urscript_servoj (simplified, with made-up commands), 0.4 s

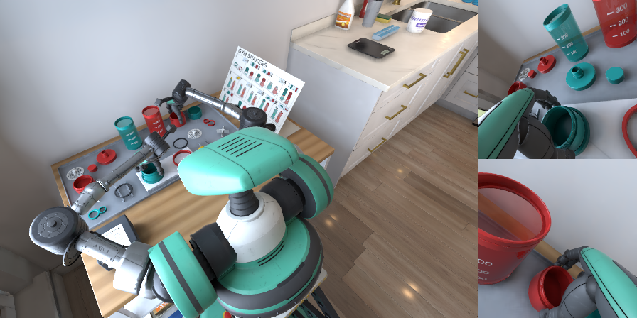R joints 114 13 -83 39 69 -65 29, 808 -122 41, -1 0 -100, 100 0 -1, 67, tips 15 4 125, 24 87 125, 6 87 126, -10 40 66, -22 39 59. L joints 128 39 -96 113 68 -97 102, 567 114 54, 0 -1 -100, -86 -51 0, 71, tips 15 -4 124, 24 -91 125, 6 -90 125, -10 -42 56, -22 -42 51. Torso joints 87. Base. Camera -116 193 786, 53 -39 -75, -61 -79 -2
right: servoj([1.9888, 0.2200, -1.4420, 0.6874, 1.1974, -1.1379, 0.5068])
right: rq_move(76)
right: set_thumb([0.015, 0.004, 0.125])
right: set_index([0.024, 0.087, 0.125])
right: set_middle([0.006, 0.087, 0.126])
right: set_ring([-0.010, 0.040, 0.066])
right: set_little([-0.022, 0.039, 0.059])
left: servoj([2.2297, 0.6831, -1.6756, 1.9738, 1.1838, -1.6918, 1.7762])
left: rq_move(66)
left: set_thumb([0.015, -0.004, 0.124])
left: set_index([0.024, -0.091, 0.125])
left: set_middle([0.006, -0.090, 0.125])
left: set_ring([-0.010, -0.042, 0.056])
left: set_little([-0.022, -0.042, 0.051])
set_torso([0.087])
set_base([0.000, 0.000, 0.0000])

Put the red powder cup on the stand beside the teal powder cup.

right: rq_move(121)
right: set_thumb([0.017, 0.038, 0.121])
right: set_index([0.023, 0.071, 0.124])
right: set_middle([0.006, 0.072, 0.123])
right: set_ring([-0.010, 0.040, 0.063])
right: set_little([-0.021, 0.039, 0.056])
left: rq_move(26)
left: set_thumb([0.015, 0.005, 0.124])
left: set_index([0.024, -0.098, 0.125])
left: set_middle([0.006, -0.097, 0.125])
left: set_ring([-0.010, -0.039, 0.063])
left: set_little([-0.021, -0.040, 0.057])
set_base([0.000, 0.000, 0.0002])
